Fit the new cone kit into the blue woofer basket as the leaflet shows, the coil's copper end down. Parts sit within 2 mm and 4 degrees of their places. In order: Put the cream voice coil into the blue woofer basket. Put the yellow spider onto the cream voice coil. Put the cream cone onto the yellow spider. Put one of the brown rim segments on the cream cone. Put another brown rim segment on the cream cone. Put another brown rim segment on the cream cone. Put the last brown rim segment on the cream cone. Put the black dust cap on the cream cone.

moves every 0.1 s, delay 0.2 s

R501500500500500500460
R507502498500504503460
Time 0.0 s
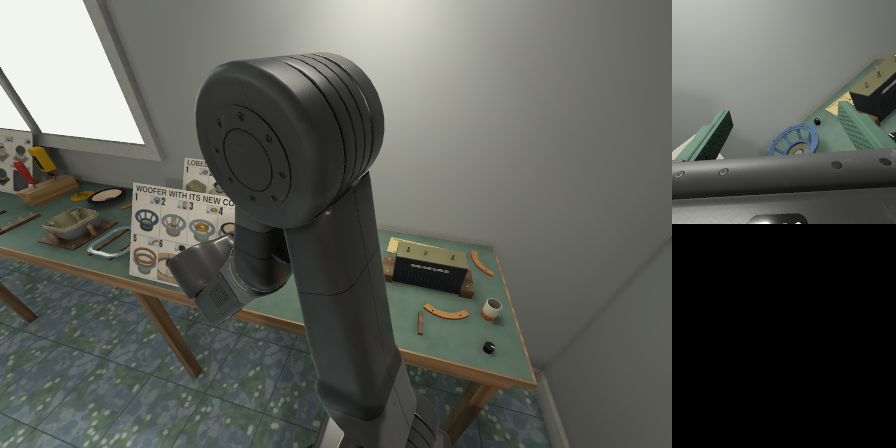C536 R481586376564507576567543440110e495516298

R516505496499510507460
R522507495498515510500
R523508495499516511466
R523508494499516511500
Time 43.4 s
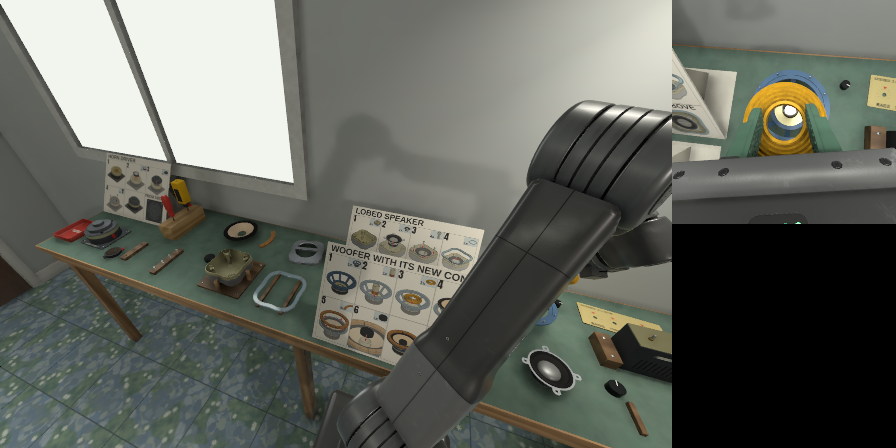C536 R647630376510581558599500483043e570529313

R503552516
R503552515500501499500
R502549512
R501543509
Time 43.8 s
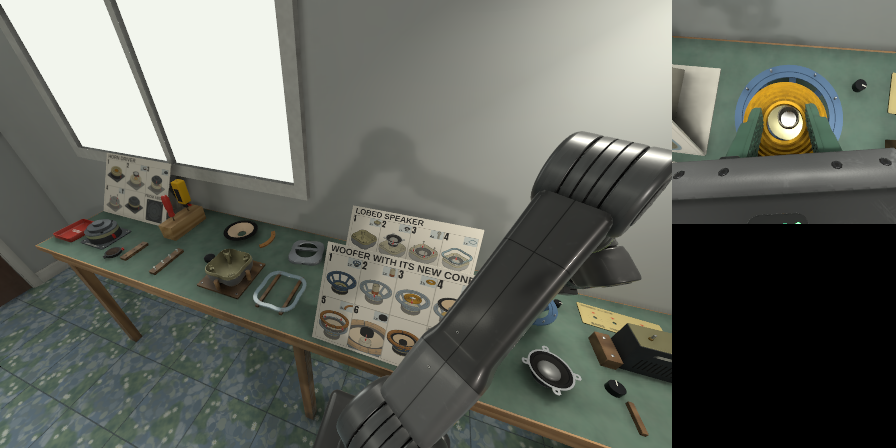C536 R649651382510581558599500483043e578537321

R500530505
R499516501
R499505499
hold
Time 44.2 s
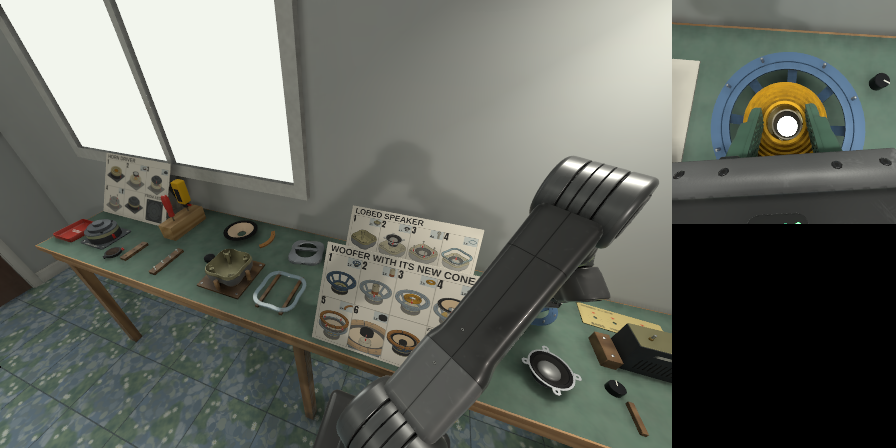C536 R649667386511581557598499482043e586547328

hold
hold
R499500499499500500500
R499501499
R499503499
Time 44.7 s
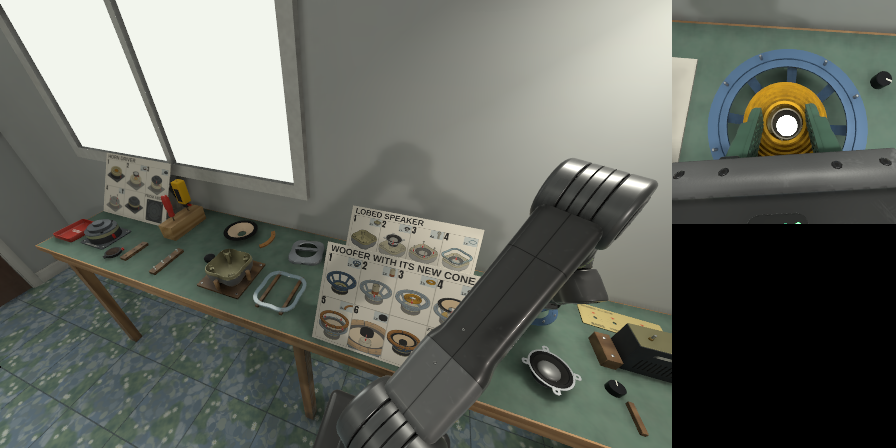C536 R650668386511581557598499482043e587548328

R499504499
R499504499
R499504500
R499504500
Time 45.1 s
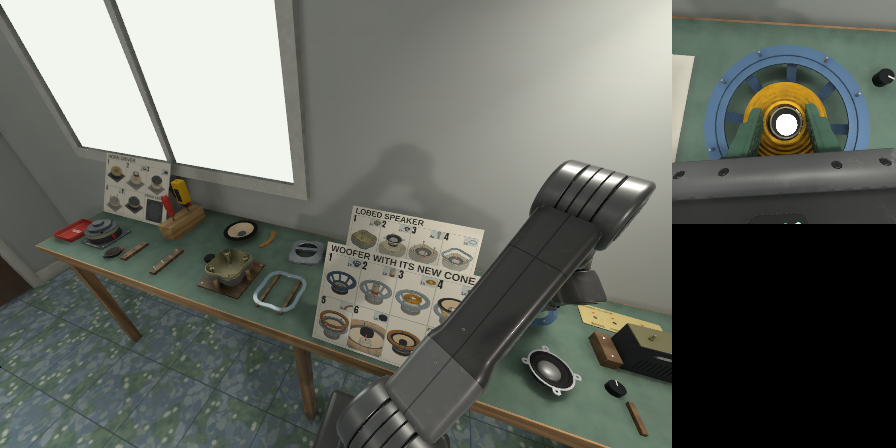C536 R650670386511582557598499482043e588549329

R499504499
R499504499
R499504499
R499504500
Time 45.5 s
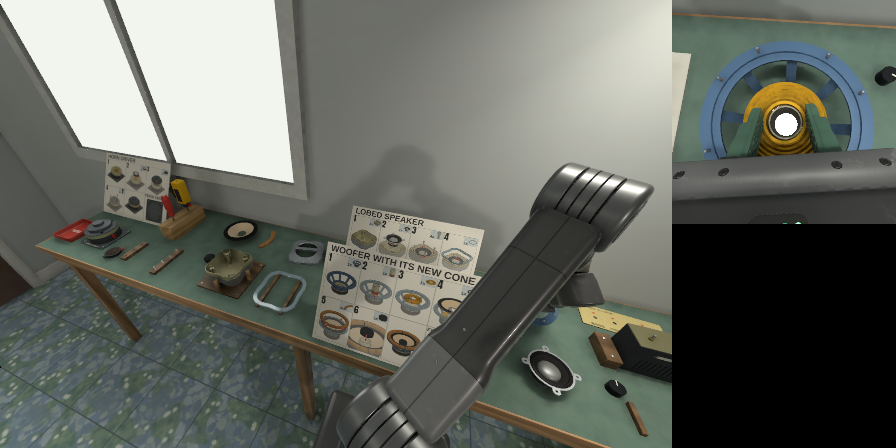C536 R650672386511582557598499482043e589551329

R499504500
R499504500
R499504499
R499504499
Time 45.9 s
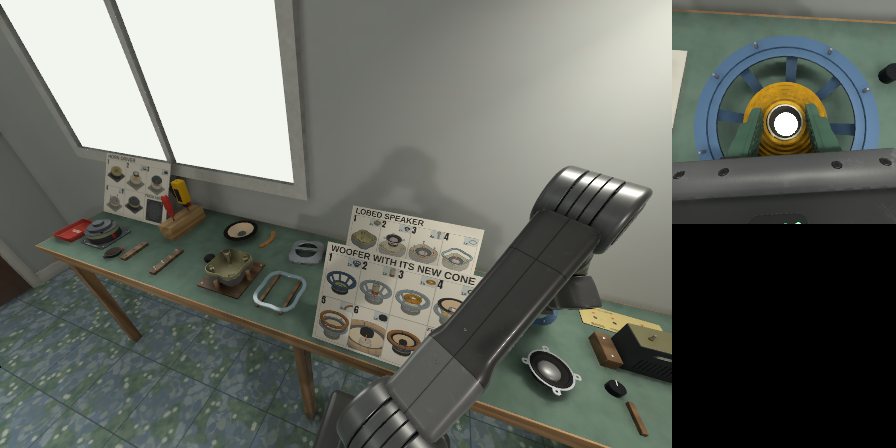C536 R650674386511582557598499482043e590552330

R499504499
R499504500
R499504500
R499503500
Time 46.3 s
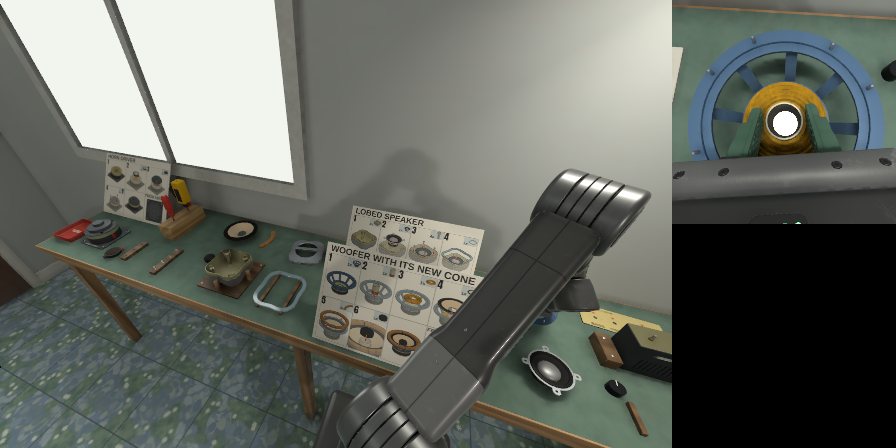C536 R650677386511582557598499482043e591553330

hold
R499500499
hold
hold
R499500499500500500510
R499500499500500500509
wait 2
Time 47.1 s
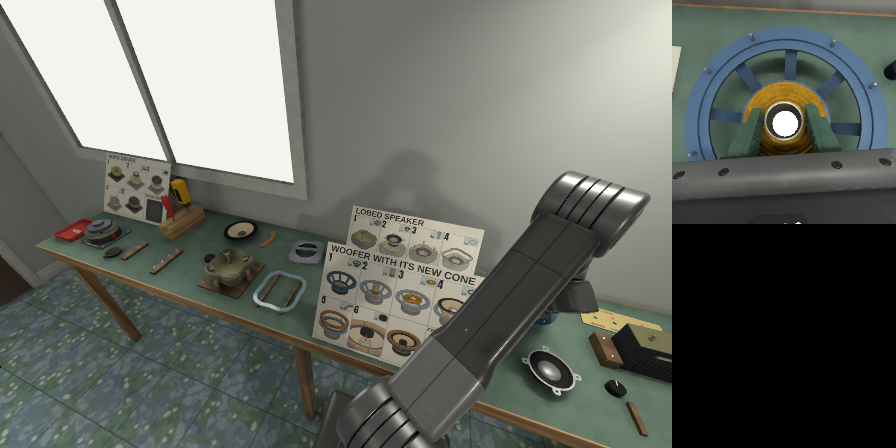C536 R650678386511581557598500482043e592554331

hold
hold
R498490500
R498475500
R498460500
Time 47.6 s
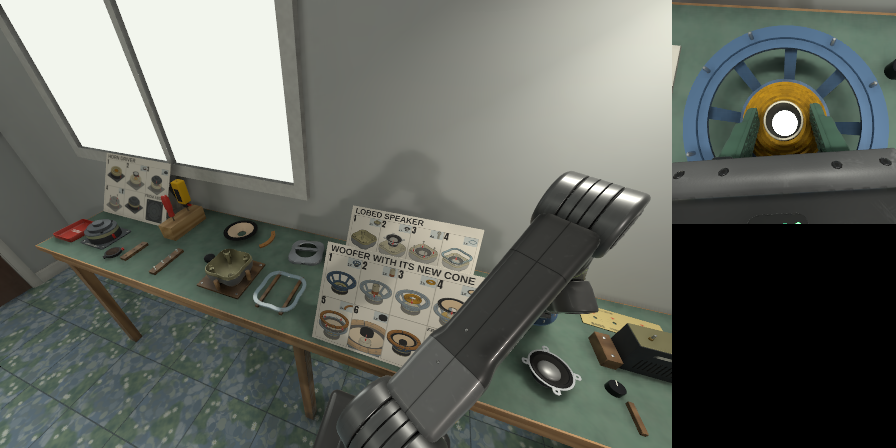C536 R650678385510582557598500482052e591553330

R497450500
R493446501
R488446503
R481448505
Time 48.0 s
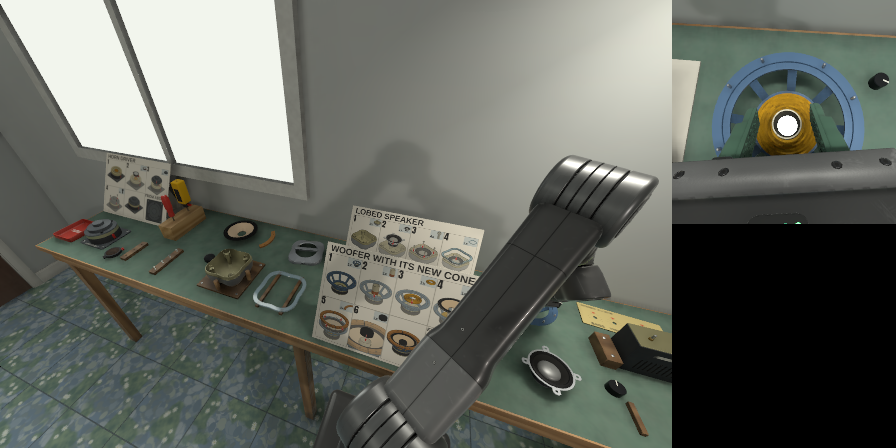C536 R649663386511581557598500482052e585545327

R474452508
R466458510500500500469
R459465513
R454472514
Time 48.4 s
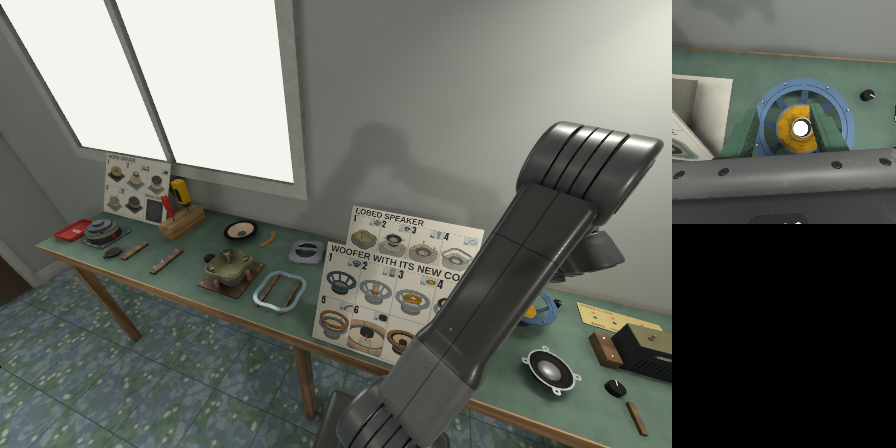C536 R640639389511581557598500482052e567530321

R451479515
R449485516
R447490516
R447493516
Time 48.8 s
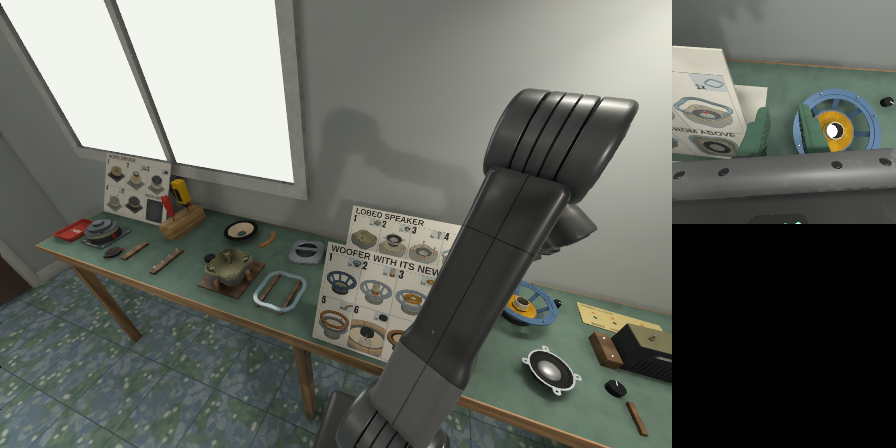C536 R624629394511582557598500482021e556524318

R447494516
R447493516500498500500
R446493517501495500500
R446493517502490500500
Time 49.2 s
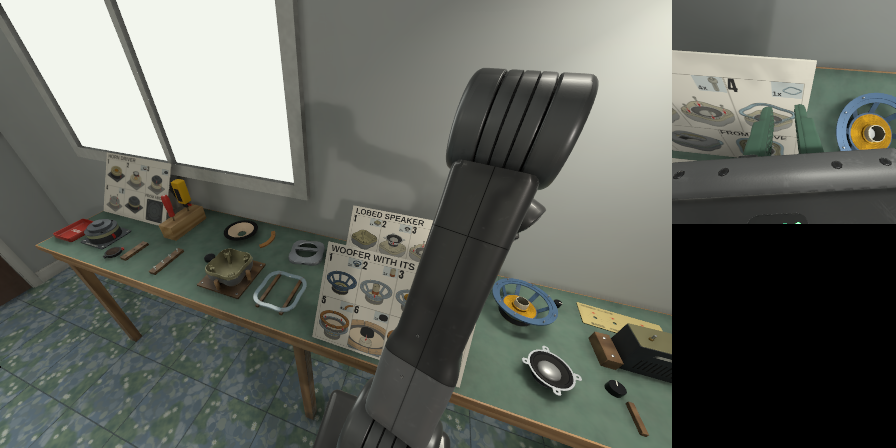C536 R599625402511582557598500482021e540519316

R445494517503486500500
R445493517504484500500
R445493517504483501500
R445493516504482501500
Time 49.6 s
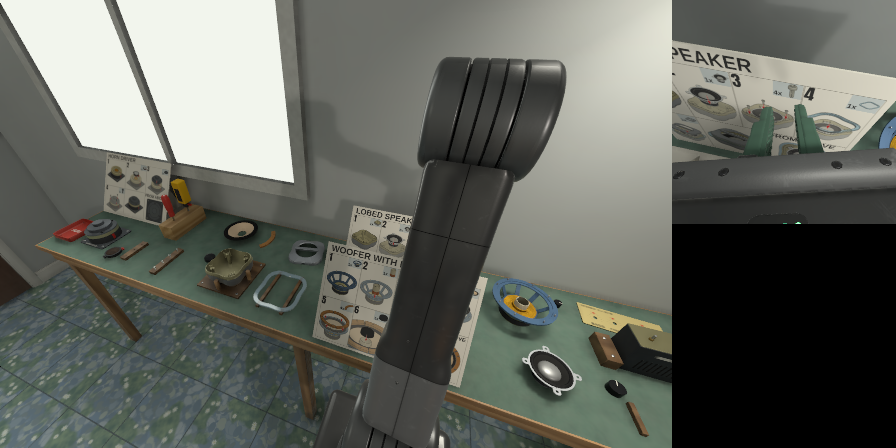C536 R575623410502580560600499498021e533517314

R444493516504482501500
R444493516504482501500
R444493517504482502500
R445493517504482502500
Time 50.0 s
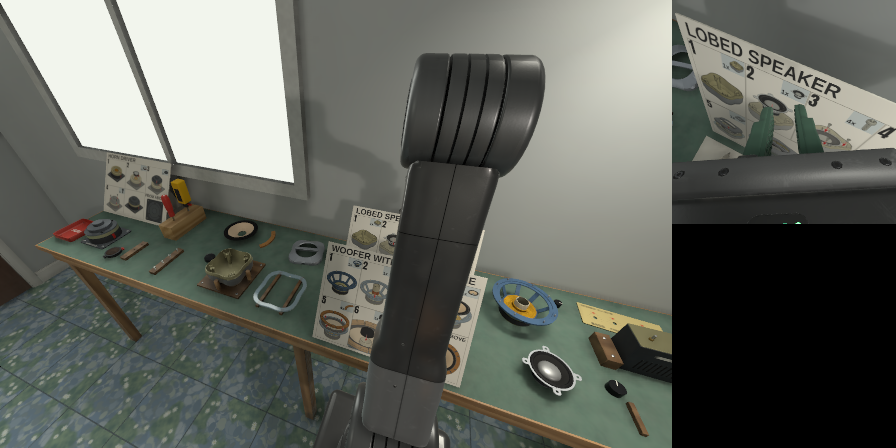C536 R552620418486576563597499523021e528517314

R445492516504482502500
R445492515504482503500
R445493515504483503500
R445493516504483503500
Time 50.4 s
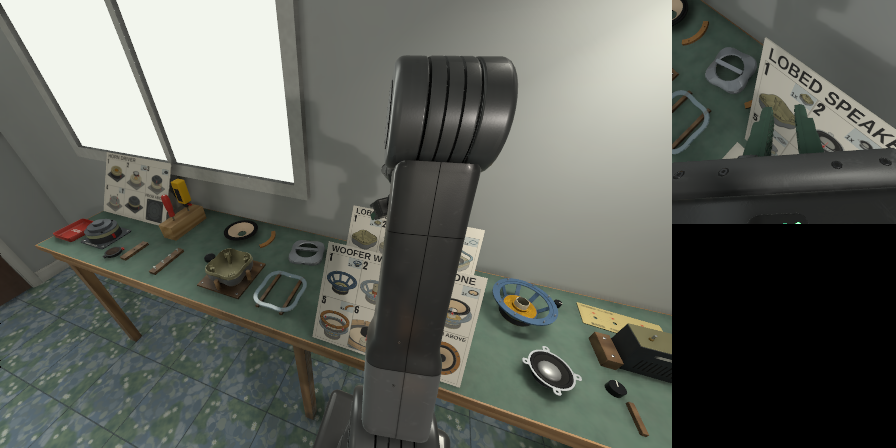C536 R528617425468573561588499547021e525518318

R444492515503482503500
R445492515503482503500
R445493515503482504500
R452493513503484503500
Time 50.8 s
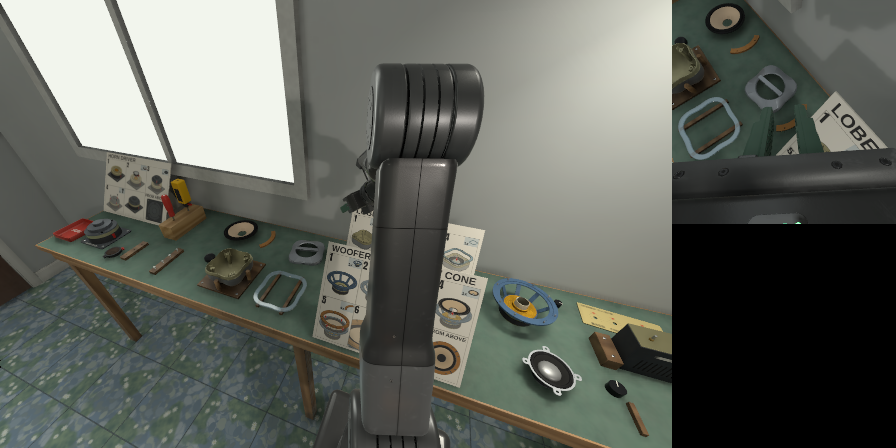C536 R507615431453569555576500565021e522519323

R463494509502488503500
R478496505502493502500
R491497502501497501500
hold
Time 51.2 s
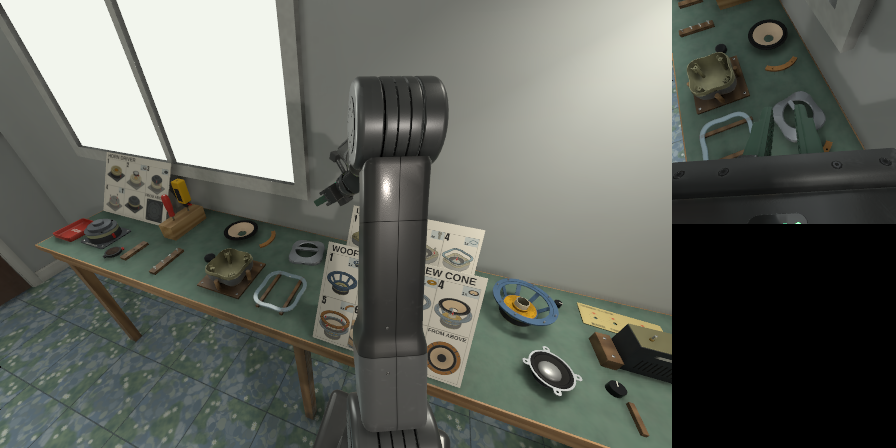C536 R486612437439565545559500581021e517523331

hold
hold
hold
R501499498
R502499497
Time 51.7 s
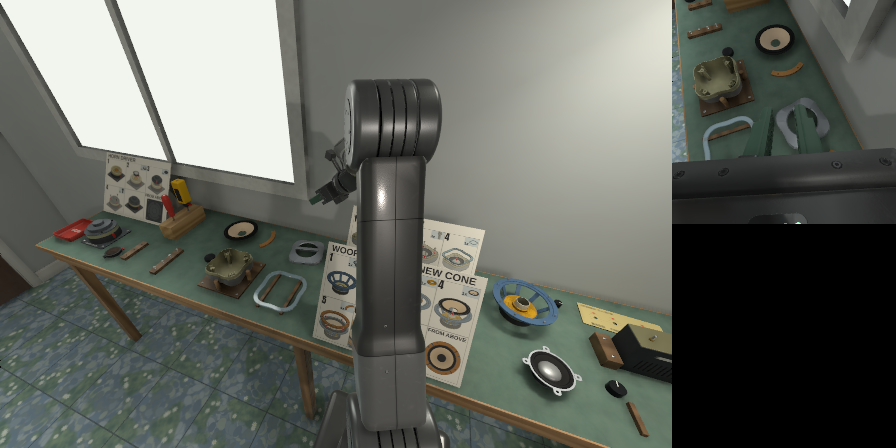C536 R484612437438565544558500582021e517523332

hold
hold
hold
B500502500
B500508500
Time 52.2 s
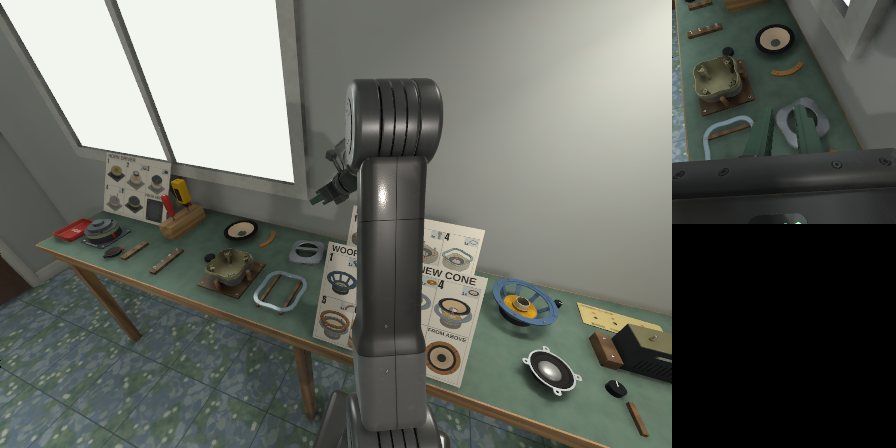C536 R485612437438565544558500582021e517523331

B500518500
B500529500
R498500500 B500540499
B500548499
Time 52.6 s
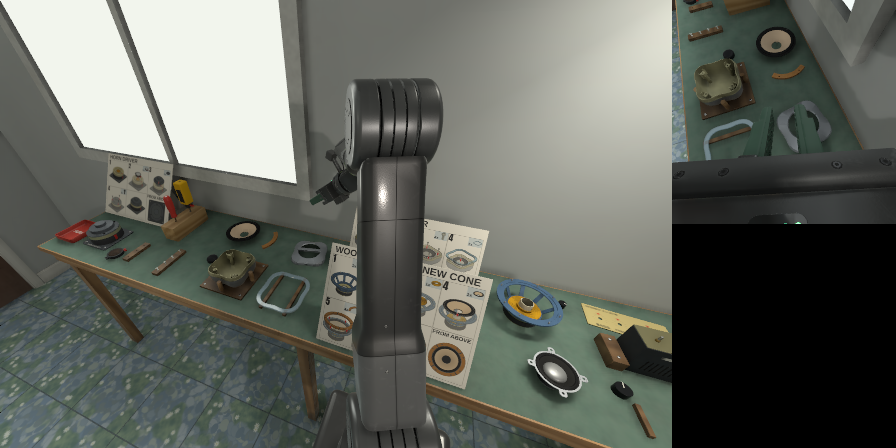C536 R485612437437564544558500582021e518523331

B500555499
B500561500
B500565499
B500568499
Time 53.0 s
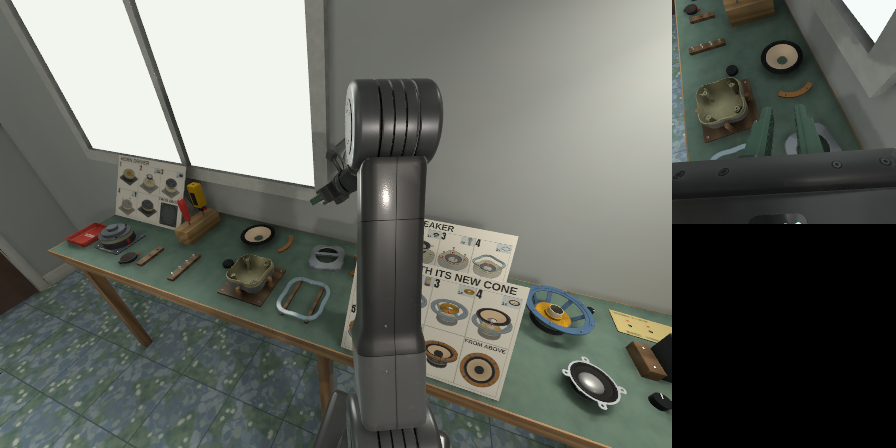C536 R485612437438565544558500582021e520523330

B500568499
B500566499
B500563499
B499558500
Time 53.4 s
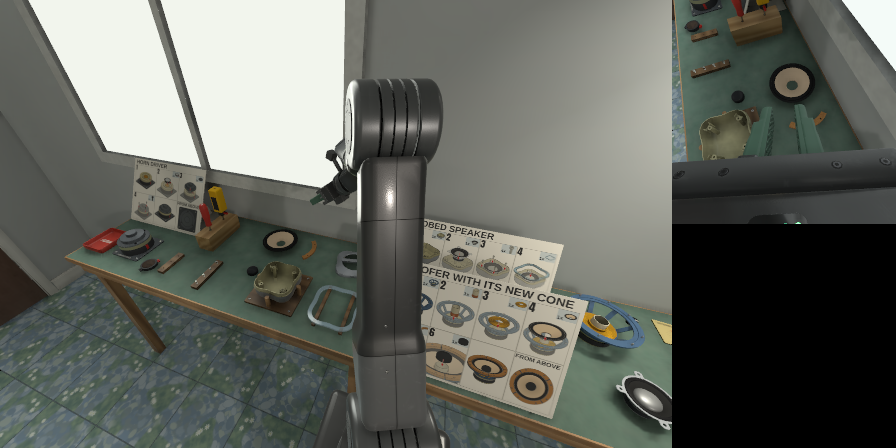C536 R485612437438565544558500582021e521523330

R501499498 B499551500
B500543500
B500534499
B500523499
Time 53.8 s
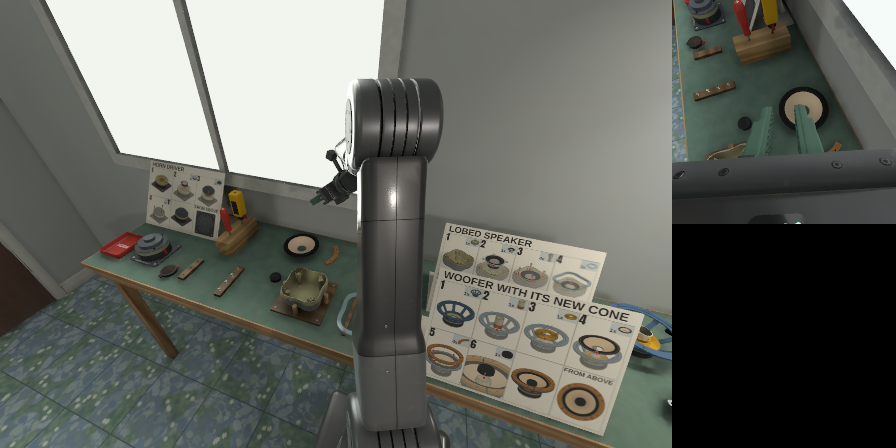C536 R485612437438565544558500582021e520523330

B500512500
hold
hold
hold
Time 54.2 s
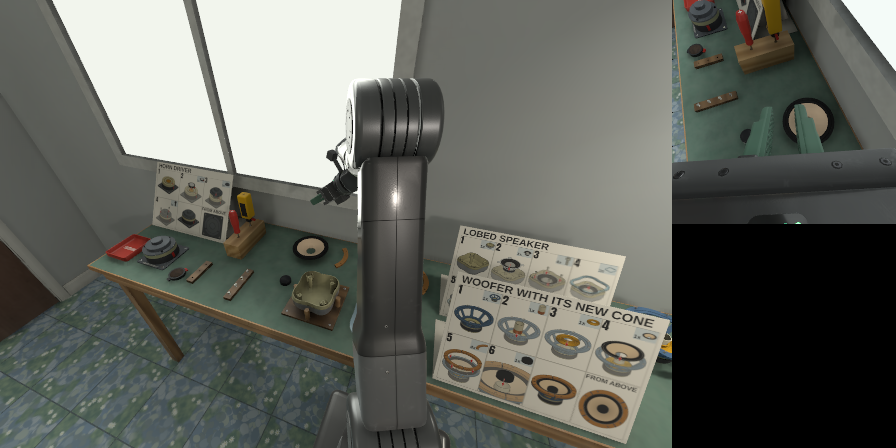C536 R485612437438565544558500582021e518523331

hold
R493519503496500494500
R488538506491500487500
R484546508489500485500
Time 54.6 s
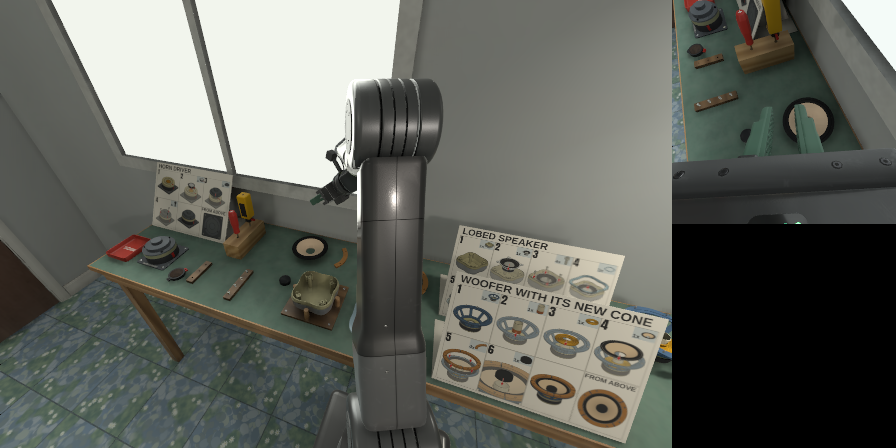C536 R485613437438565544558500582021e517523332

R485545508490500485500
R486545508490500484500
R486545507490500484500
R486544507490500485500
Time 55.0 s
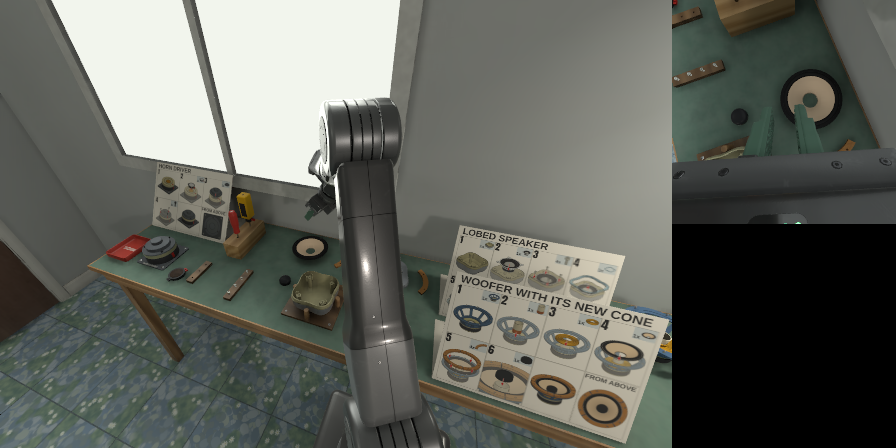C536 R479633441455583531557500582021e509530342

R487543507490500485500
R487543507489500484500
R486543507490500484500
R487542506491500485500
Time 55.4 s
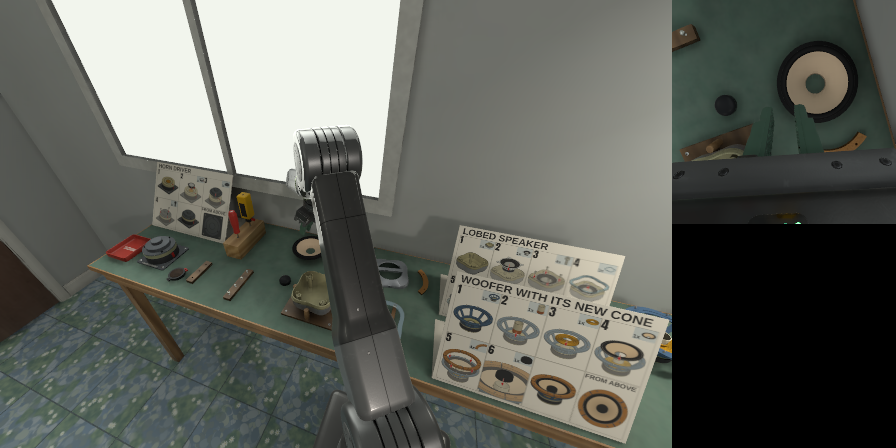C536 R473652444475595517557500582021e498543355

R489538505491500487500
R492527504493500490500
R495516503496500494500
R498506500499500497500
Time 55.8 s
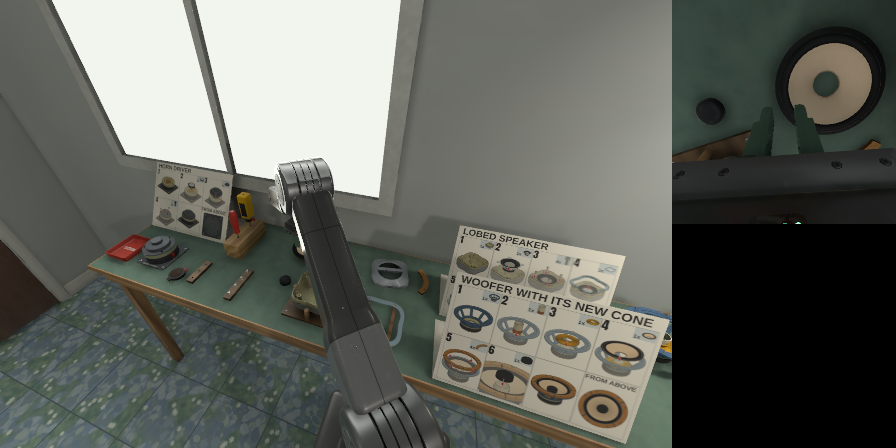C536 R467671448498600501557500582021e485565368

R500502499
hold
hold
R501509499
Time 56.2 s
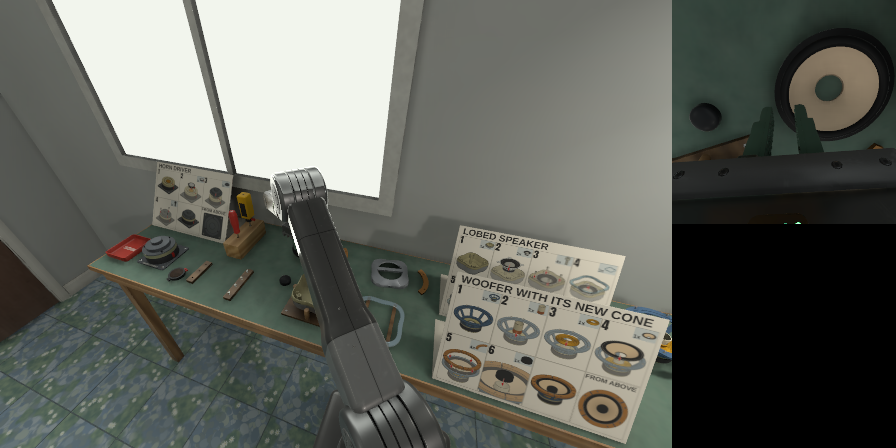C536 R466673448500600500557500582021e483568369

R501519499
R501522499
R501519499
R501513499
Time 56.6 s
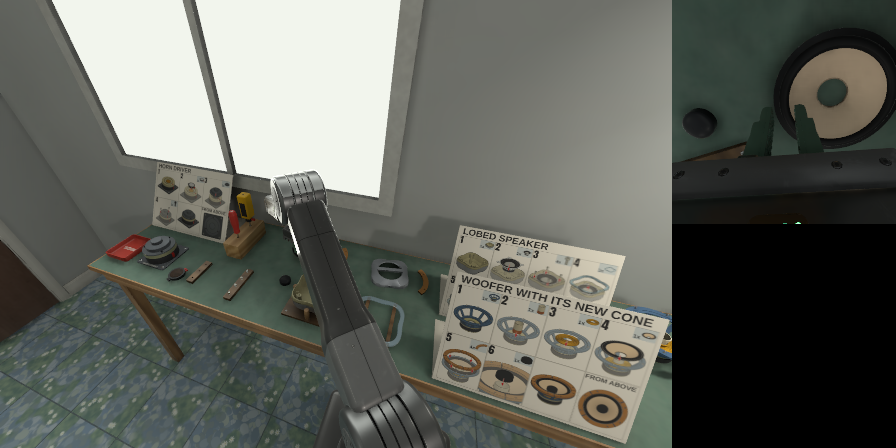C536 R466678448500600500557500582021e483570370

R501508499
R500503499
hold
hold
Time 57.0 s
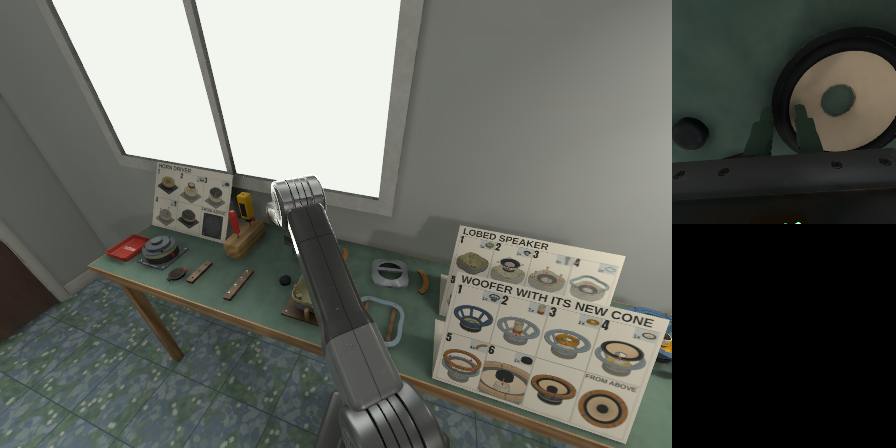C536 R466684448500600500557500582021e482574372

R501499499500500500496
hold
hold
hold
R500499499500500500496
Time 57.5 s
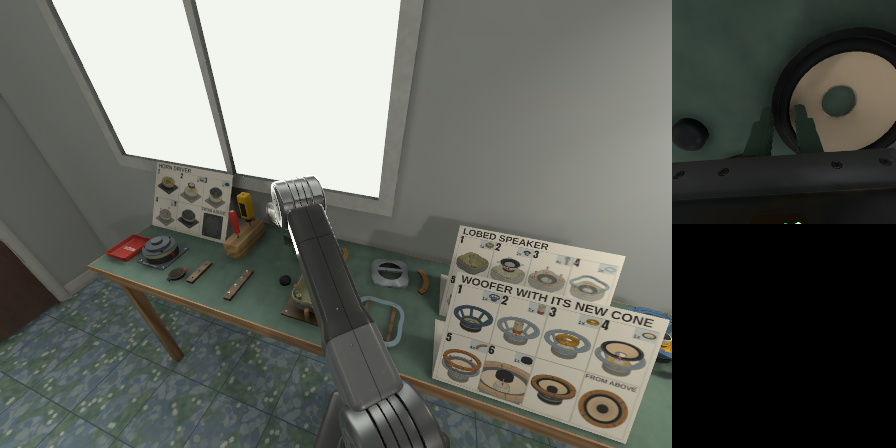C536 R466684448500600500557500582021e482574372

hold
R500499499500500501496
hold
R501498499500500500500
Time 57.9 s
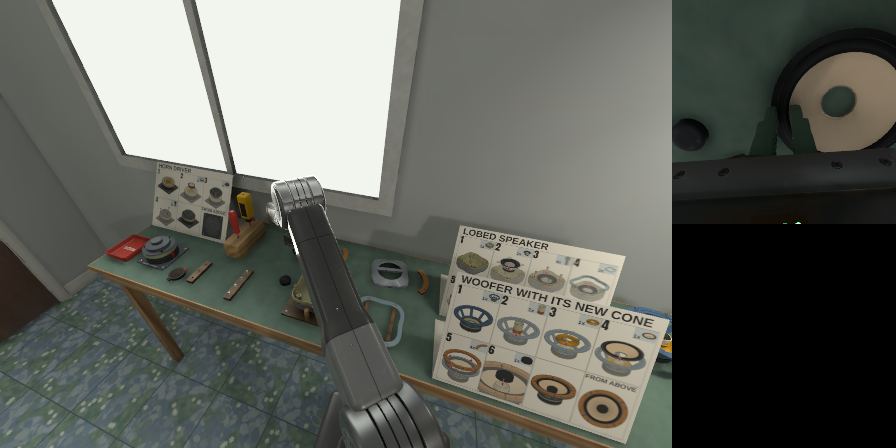C536 R466684448500600500557500582012e482574372

hold
R500499499500500500497
hold
hold
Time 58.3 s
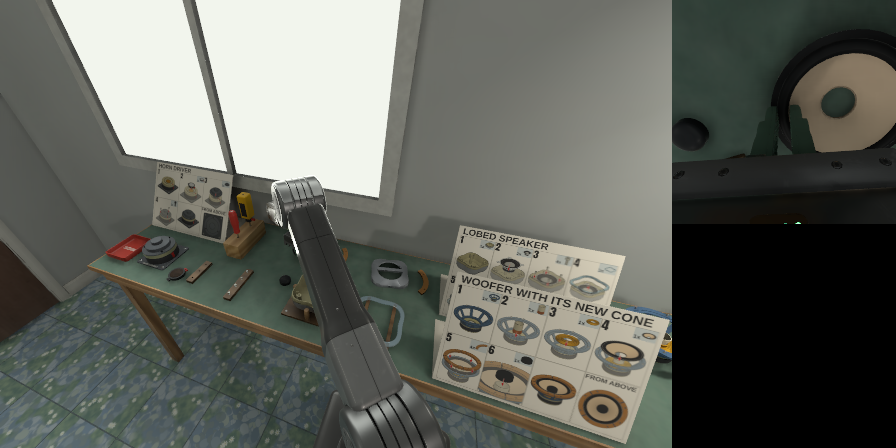C536 R466684448500600500557500582012e482574372

hold
R505484496500499500500
R511469493
R520460488500498500500
R528460482500497500500
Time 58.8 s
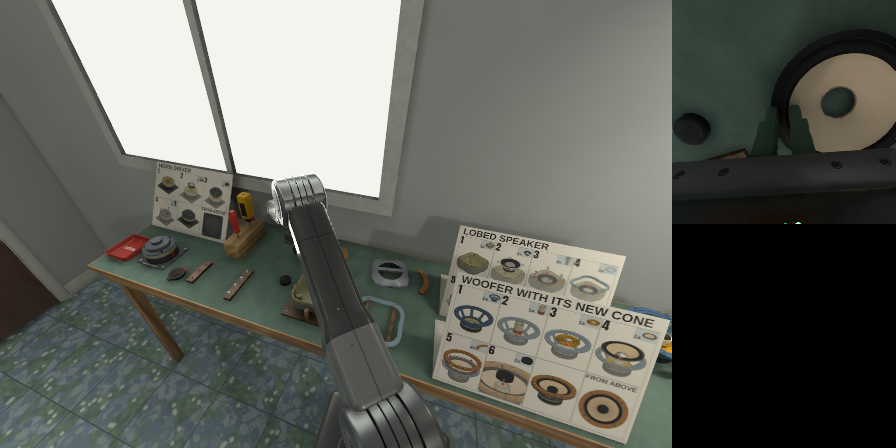C536 R468680447500600500556500583012e483573371

R532459480500496500500
R534460480499496500500
R534461480499496500500
R534461480499496500500
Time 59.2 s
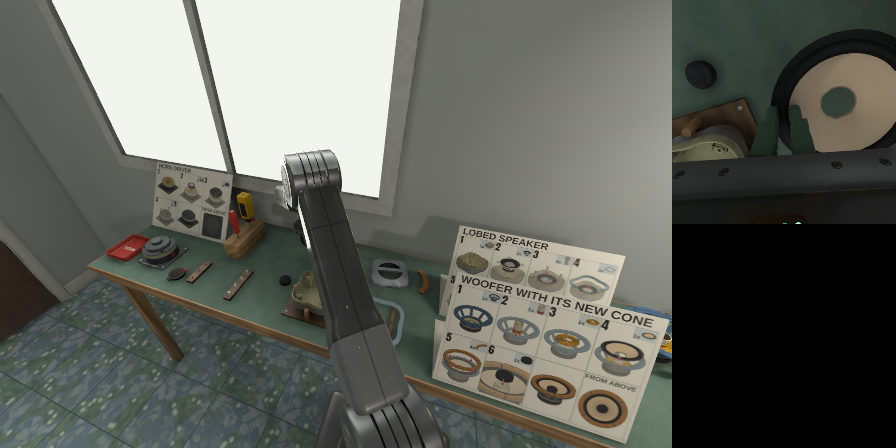C536 R479663441500600500552500585012e490556364

R534461479499496500500
R535462479499497500500
R535462479500497500500
R535462479500496500500
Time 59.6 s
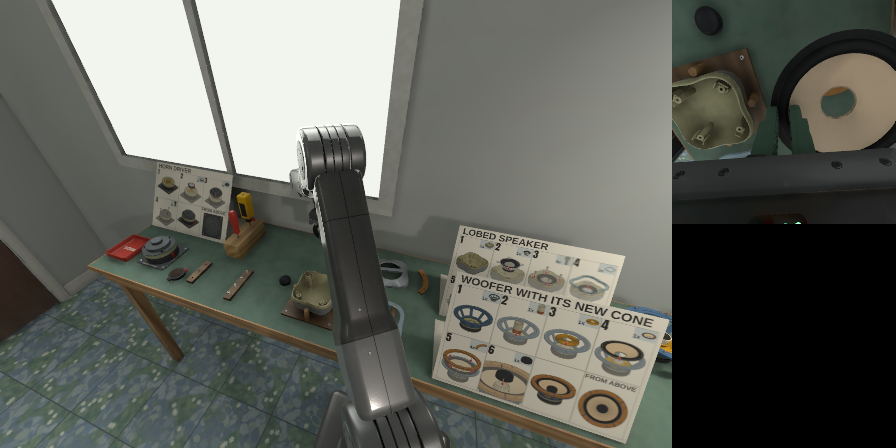C536 R495645431499600499547502588012e502539352

R535461479499496500500
R534461479499496500500
R534462479499497500500
R535462479499497500500
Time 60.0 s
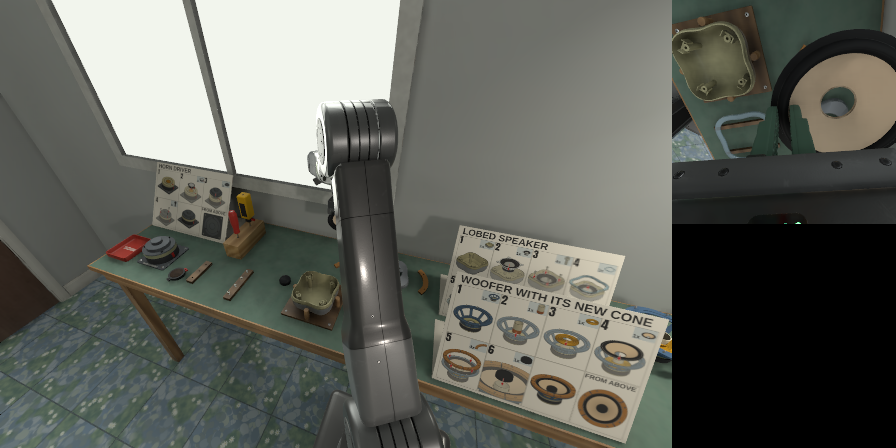C536 R510628423499600498542502591012e510529340

R535462480499496500500
R533463480499496500500
R526470483
R519478488500498499500
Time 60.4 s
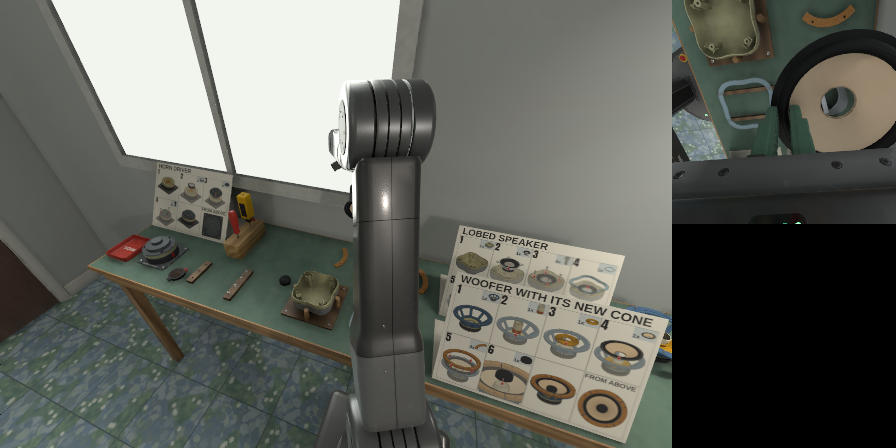C536 R524612414498600497537503593012e517522329

R510489493
R503496497
hold
hold
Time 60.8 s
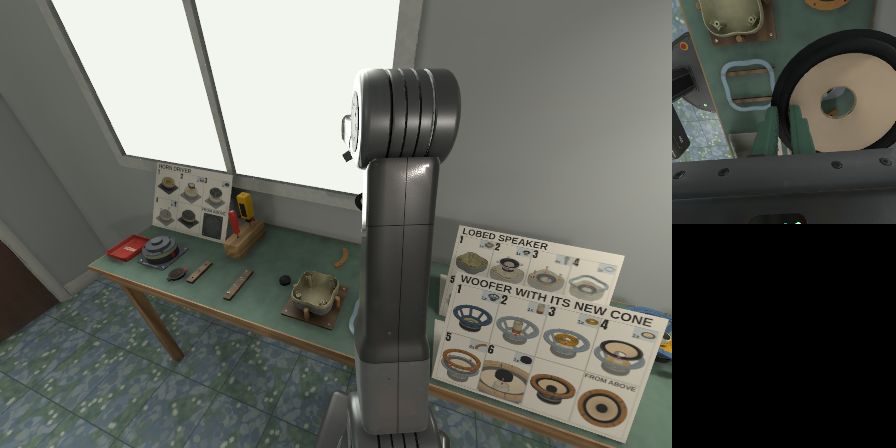C536 R530607411499600497535503594012e519520325

hold
hold
B500497500
B500492500
B500486500
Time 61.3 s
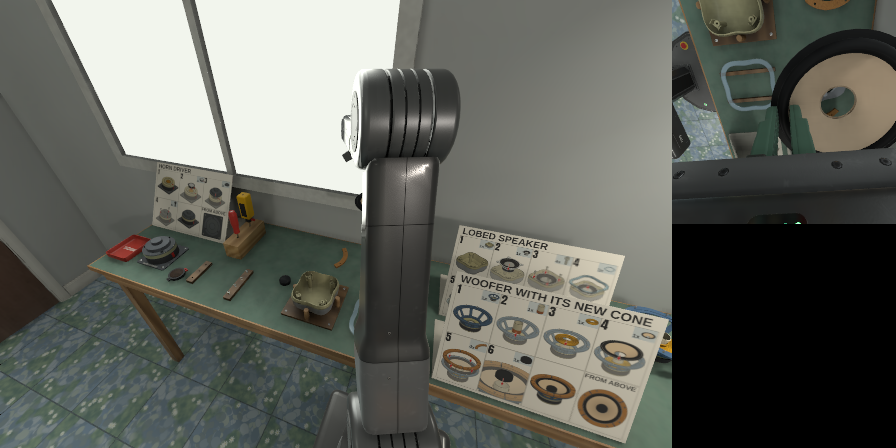C536 R530607411499600497535503594011e519520325

B500481500
B500475501
B500470501
B500465500
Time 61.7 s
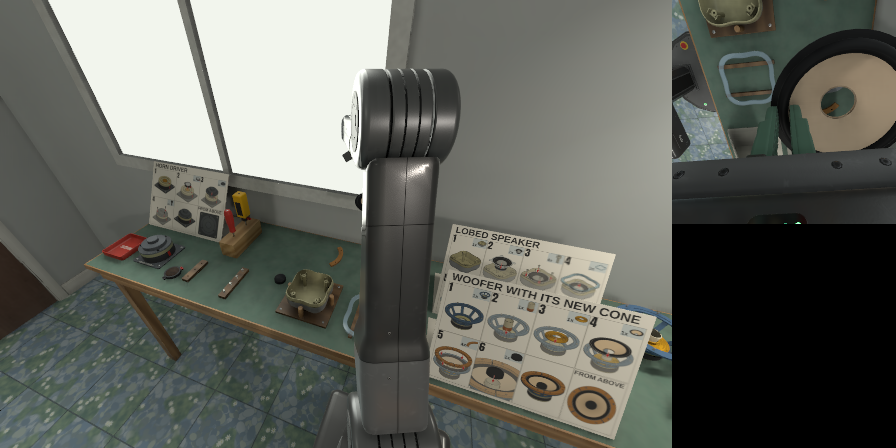C536 R530607411499600497535503594011e519520325

B500460500
B500455501
B500451501
B500447501
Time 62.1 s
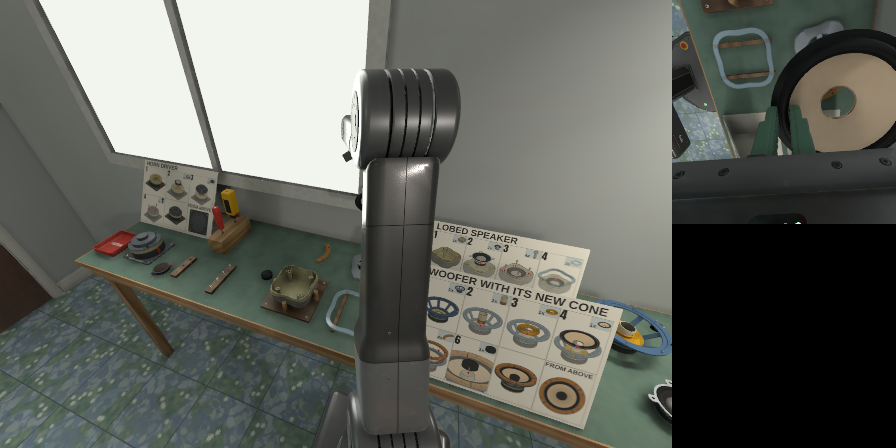C536 R530607411499600497535503594011e517520326

B500442501
B500439501
B501436501
B501433501
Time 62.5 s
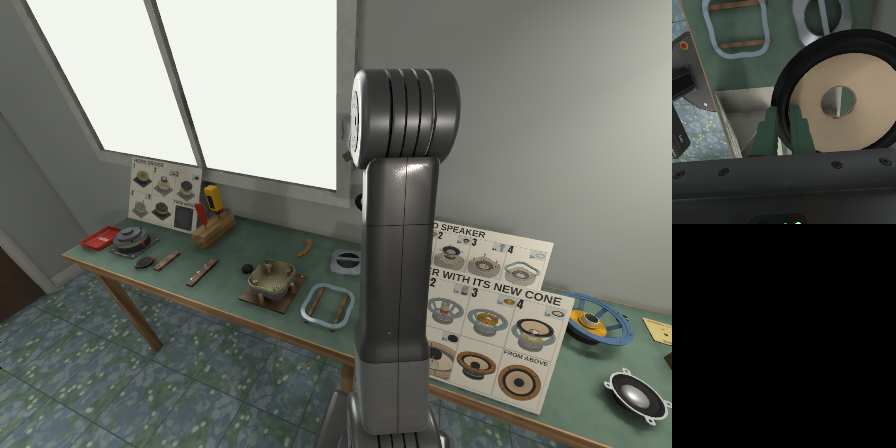C536 R530607411499600497535503594011e516520326

B500431501
B500429501
B500427501
R501499499 B500426501
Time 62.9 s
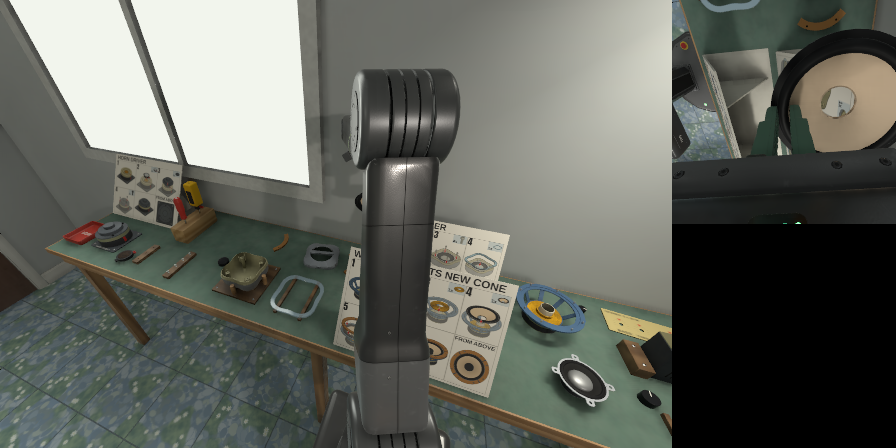C536 R530607411499600497535503594011e519520325

B500425501
B500425501
B500425501
B500425501
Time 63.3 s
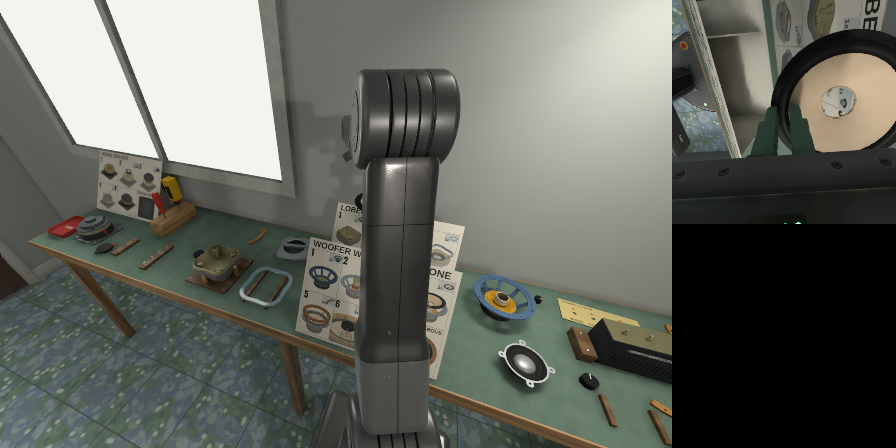C536 R530607411499600497535503594011e515520327

B500426501
B500428501
B501430501
B501432501
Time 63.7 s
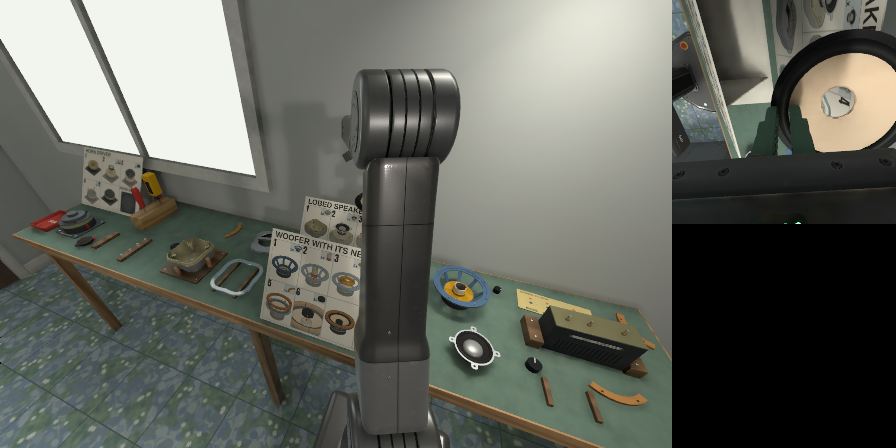C536 R529607411499600497535503594011e515520327

B500435501
B500438501
B500441501
B500445501
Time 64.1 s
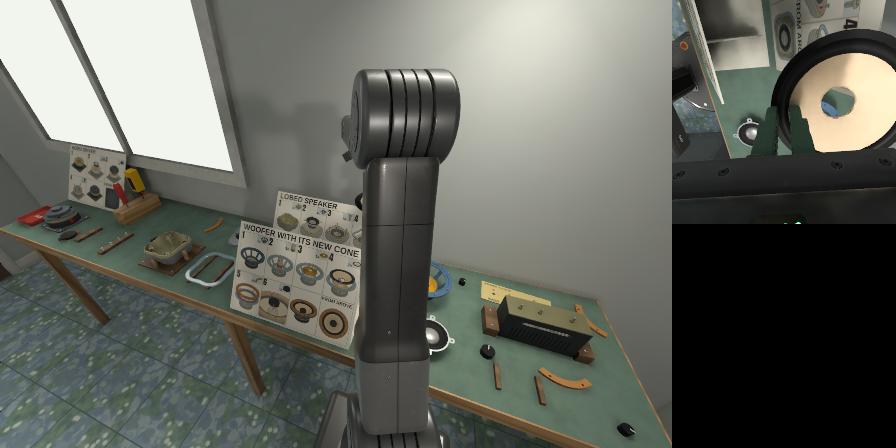C536 R529607411499600497535503594011e515520326

B500449500
B500453500
B500458501
B500463501
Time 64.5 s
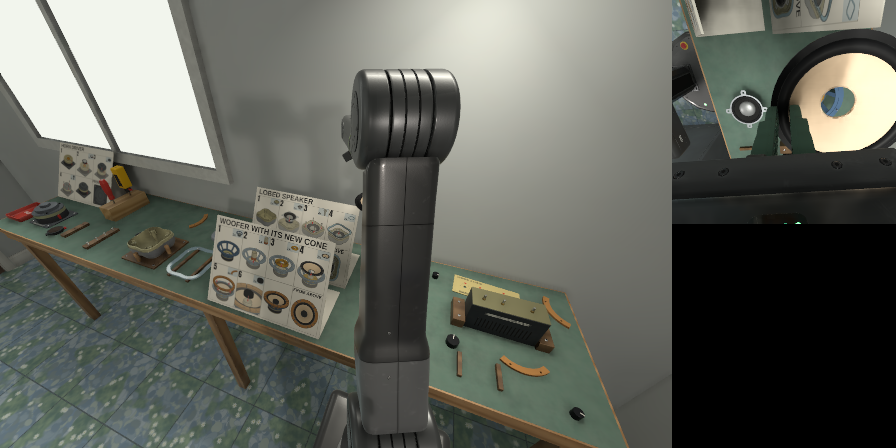C536 R529607411499600497535503594011e516520326

B500468500
B500473500
B500478500
B500484501
